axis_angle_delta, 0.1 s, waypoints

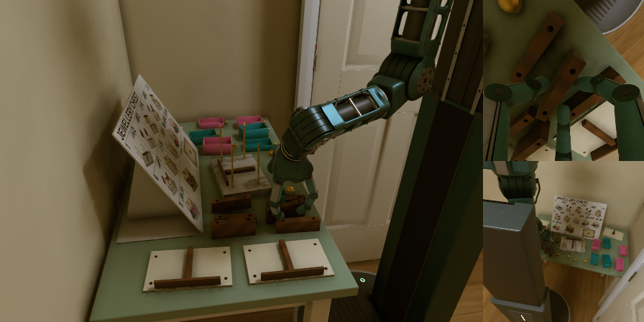R 344 18 840, -1 0 -100, -12 99 0, 41, tips 0 -29 152, 25 14 152, -25 14 152. Base. Camera 592 627 1331, -19 -85 -49, -97 23 -1

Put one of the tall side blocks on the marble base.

position: 0.0 0.0 0.0; rotation: -0.21 -0.91 0.37 0.1; gripper: 3.4; thumb: 0.0 0.5 0.0; index: -0.4 -0.2 0.0; middle: 0.4 -0.2 0.0
base: 0.0 0.0 -0.1
